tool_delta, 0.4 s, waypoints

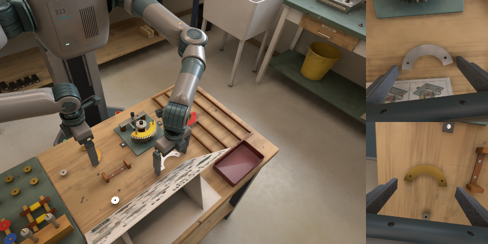R -287 767 502, 0 100 0, 65 0 -76, 128. L 24 807 496, 0 100 0, 69 0 72, 128. Base. Camera 821, 7 76 65, 100 -9 0

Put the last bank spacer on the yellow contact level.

L500500502500499500500 B500500500
